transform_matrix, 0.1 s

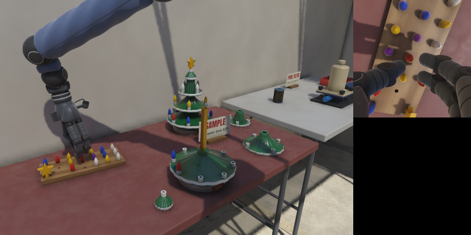R 919 -460 815, -19 0 -98, -87 47 16, 18, tips 0 -21 176, 15 20 178, -15 19 178. Base. Camera 337 239 1268, 28 -89 -37, -95 -30 0
matrix: -0.457 -0.870 -0.187 0.919 -0.885 0.465 -0.002 -0.460 0.089 0.165 -0.982 0.815; gripper: 0.018; thumb: 0.000 -0.021 0.176; index: 0.015 0.020 0.178; middle: -0.015 0.019 0.178
base: 0.000 0.000 0.000

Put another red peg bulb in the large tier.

matrix: -0.457 -0.870 -0.186 0.919 -0.885 0.466 -0.005 -0.460 0.091 0.162 -0.983 0.808; gripper: 0.019; thumb: 0.000 -0.022 0.176
